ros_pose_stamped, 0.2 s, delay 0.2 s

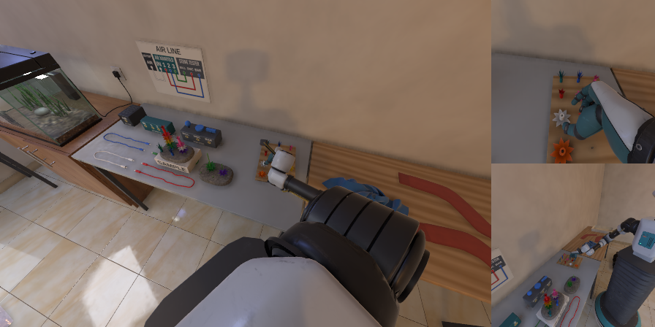R 394 -492 67, 45 11 -88, 26 -97 1, 26, tips 15 19 124, 15 75 125, 6 44 74, -10 41 66, -22 39 59. Base. Head -40 51. Camera 52 -54 705, 48 -40 -78, -64 -77 0
pose: {position: {x: 0.3938, y: -0.4920, z: 0.0666}, orientation: {x: -0.962, y: -0.126, z: -0.240, w: 0.027}}
gripper: {position: 0.0256}
thumb: {thumb_x: 0.0149, thumb_y: 0.0187, thumb_z: 0.1243}
index: {index_x: 0.0150, index_y: 0.0751, index_z: 0.1252}
middle: {middle_x: 0.0061, middle_y: 0.0435, middle_z: 0.0743}
ring: {ring_x: -0.0095, ring_y: 0.0406, ring_z: 0.0664}
little: {little_x: -0.0217, little_y: 0.0391, little_z: 0.0594}
base: {forward: 0.0000, left: 0.0000, turn_left: 0.000}
head: {pan: -0.691, tilt: 0.884}

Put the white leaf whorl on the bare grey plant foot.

pose: {position: {x: 0.4118, y: -0.4877, z: 0.0324}, orientation: {x: -0.962, y: -0.125, z: -0.240, w: 0.033}}
gripper: {position: 0.0019}
thumb: {thumb_x: 0.0149, thumb_y: 0.0328, thumb_z: 0.1239}
index: {index_x: 0.0155, index_y: 0.0594, index_z: 0.1253}
middle: {middle_x: 0.0063, middle_y: 0.0435, middle_z: 0.0743}
ring: {ring_x: -0.0095, ring_y: 0.0402, ring_z: 0.0658}
little: {little_x: -0.0216, little_y: 0.0391, little_z: 0.0593}
base: {forward: -0.0001, left: 0.0000, turn_left: 0.000}
